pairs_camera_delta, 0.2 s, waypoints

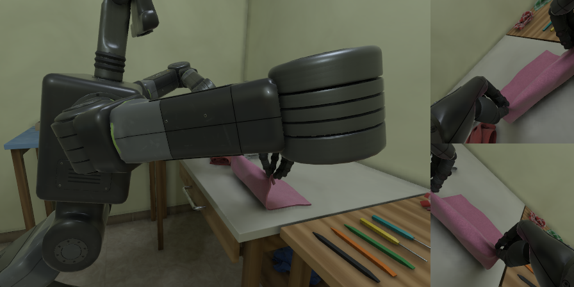R 150 75 646, 2 95 30, 87 -17 46, 0, tips 15 41 124, 23 52 126, 2 49 126, -12 47 121, -28 49 110. L 80 20 837, 3 96 27, -99 7 -15, 0, tips 14 -38 124, 22 -49 125, 4 -51 125, -12 -47 121, -28 -49 109. Base. Camera 1139, 4 -96 -26

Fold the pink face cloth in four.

R: position x=+4 y=+2 z=+2 thumb thumb_x=+5 thumb_y=+29 thumb_z=-15 index index_x=-4 index_y=-20 index_z=-9 middle middle_x=+2 middle_y=-10 middle_z=-5 little little_x=+0 little_y=+0 little_z=+0 | L: position x=+6 y=+2 z=+3 thumb thumb_x=+6 thumb_y=-32 thumb_z=-16 index index_x=-3 index_y=+19 index_z=-9 middle middle_x=+1 middle_y=+9 middle_z=-5 ring ring_x=+0 ring_y=+0 ring_z=+0 little little_x=+0 little_y=+0 little_z=+0 | base forward=+0 left=+0 turn_left=+0.0
